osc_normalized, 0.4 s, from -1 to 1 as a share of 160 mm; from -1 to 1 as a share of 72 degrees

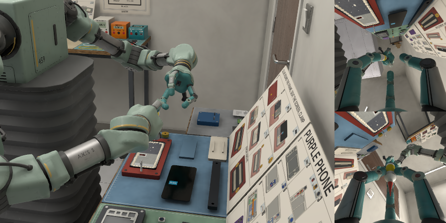R 421 -70 174, 0 97 -24, -50 21 84, 22, tips 0 -19 146, 16 9 147, -17 10 147. L 462 66 169, 0 -95 -32, 95 10 -31, 49, tips 0 33 147, 28 -16 147, -28 -16 146. Base. Camera 610 -965 583, -15 91 -40, 99 17 2

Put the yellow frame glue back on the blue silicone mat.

[-0.066, -0.298, -0.143, -0.428, -0.002, -0.002, 0.90, 0.000, 0.000, 0.000, 0.000, 0.000, 0.000, 0.000, 0.000, 0.000, 0.304, 0.093, -0.120, 0.331, 0.261, 0.213, 0.32, 0.000, 0.000, 0.000, 0.000, 0.000, 0.000, 0.000, 0.000, 0.000, 0.000, 0.000, 0.000]
